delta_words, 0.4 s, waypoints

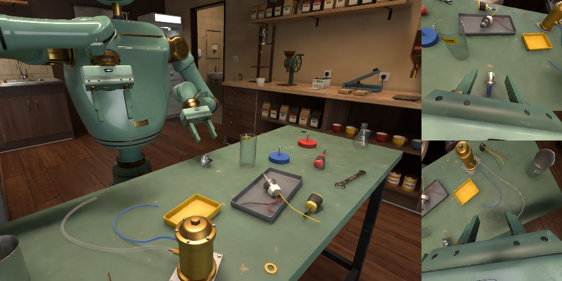R -237 139 570, 19 91 -37, -88 0 -47, 56. L -19 282 821, 40 69 -60, -84 2 -55, 62. Base. Camera 392, 0 34 94, 100 0 0

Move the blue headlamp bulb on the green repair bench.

R right 0 L right 17 up 54 away 9 tipaway 13 cw 5 tipleft 8 B500500500
